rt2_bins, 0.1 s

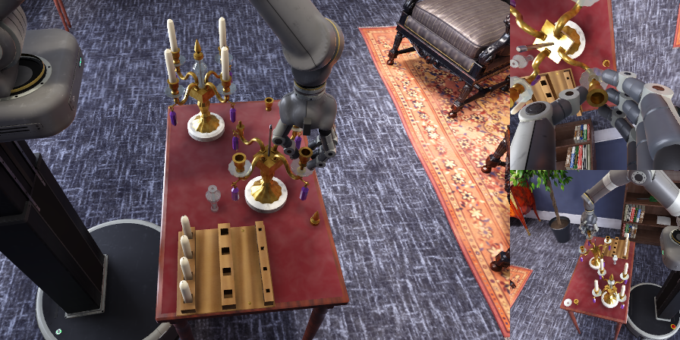R 643 -155 275, 7 0 -100, 96 -29 7, 24, tips 0 -22 175, 30 18 177, 0 25 178, -30 17 177. Base. Camera 421 -699 917, 12 62 -78, 98 -17 2

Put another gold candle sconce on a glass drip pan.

0 127 128 126 128 128 128 240 128 128 128 128 128 128 128 128 128 128 128 128 128 128 128
